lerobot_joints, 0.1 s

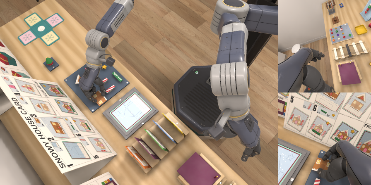R joints 52 68 -86 64 79 -43 18, 644 -279 34, 2 38 -92, 100 -7 0, 14, tips 15 26 125, 15 67 126, 7 44 74, -10 40 66, -21 39 60. L joints -46 95 68 69 -113 -97 76, 554 195 276, 19 -12 -98, 20 -97 16, 96, tips 15 12 123, 21 -106 124, 4 -106 125, -13 -107 122, -28 -104 102. Torso joints 561. Camera 812 142 922, -30 -32 -90, -68 73 -3
{"right_j1.pos": 52.4, "right_j2.pos": 67.5, "right_j3.pos": -85.5, "right_j4.pos": 63.8, "right_j5.pos": 79.0, "right_j6.pos": -42.7, "right_j7.pos": 17.7, "right_grip.pos": 14, "right_thumb_x.pos": 15.3, "right_thumb_y.pos": 26.4, "right_thumb_z.pos": 124.8, "right_index_x.pos": 15.4, "right_index_y.pos": 66.9, "right_index_z.pos": 126.2, "right_middle_x.pos": 6.5, "right_middle_y.pos": 43.6, "right_middle_z.pos": 74.2, "right_ring_x.pos": -9.6, "right_ring_y.pos": 39.8, "right_ring_z.pos": 65.8, "right_little_x.pos": -21.4, "right_little_y.pos": 39.2, "right_little_z.pos": 59.9, "left_j1.pos": -46.3, "left_j2.pos": 95.1, "left_j3.pos": 68.1, "left_j4.pos": 69.1, "left_j5.pos": -113.0, "left_j6.pos": -97.4, "left_j7.pos": 75.7, "left_grip.pos": 100, "left_thumb_x.pos": 15.0, "left_thumb_y.pos": 12.0, "left_thumb_z.pos": 123.1, "left_index_x.pos": 21.1, "left_index_y.pos": -105.7, "left_index_z.pos": 124.2, "left_middle_x.pos": 4.0, "left_middle_y.pos": -106.2, "left_middle_z.pos": 125.3, "left_ring_x.pos": -12.6, "left_ring_y.pos": -106.9, "left_ring_z.pos": 121.5, "left_little_x.pos": -28.2, "left_little_y.pos": -104.4, "left_little_z.pos": 102.2, "t1.pos": 561.1}

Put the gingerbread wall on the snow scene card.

{"right_j1.pos": 52.4, "right_j2.pos": 67.5, "right_j3.pos": -85.5, "right_j4.pos": 63.7, "right_j5.pos": 79.1, "right_j6.pos": -42.7, "right_j7.pos": 17.7, "right_grip.pos": 0, "right_thumb_x.pos": 15.3, "right_thumb_y.pos": 32.4, "right_thumb_z.pos": 123.8, "right_index_x.pos": 16.4, "right_index_y.pos": 58.9, "right_index_z.pos": 125.2, "right_middle_x.pos": 6.5, "right_middle_y.pos": 43.6, "right_middle_z.pos": 74.2, "right_ring_x.pos": -9.7, "right_ring_y.pos": 39.8, "right_ring_z.pos": 65.8, "right_little_x.pos": -21.2, "right_little_y.pos": 39.2, "right_little_z.pos": 60.0, "left_j1.pos": -46.3, "left_j2.pos": 95.1, "left_j3.pos": 68.1, "left_j4.pos": 69.1, "left_j5.pos": -113.0, "left_j6.pos": -97.4, "left_j7.pos": 75.7, "left_grip.pos": 100, "left_thumb_x.pos": 15.0, "left_thumb_y.pos": 12.0, "left_thumb_z.pos": 123.1, "left_index_x.pos": 21.1, "left_index_y.pos": -105.7, "left_index_z.pos": 124.2, "left_middle_x.pos": 4.0, "left_middle_y.pos": -106.2, "left_middle_z.pos": 125.3, "left_ring_x.pos": -12.6, "left_ring_y.pos": -106.9, "left_ring_z.pos": 121.5, "left_little_x.pos": -28.2, "left_little_y.pos": -104.4, "left_little_z.pos": 102.2, "t1.pos": 561.0}
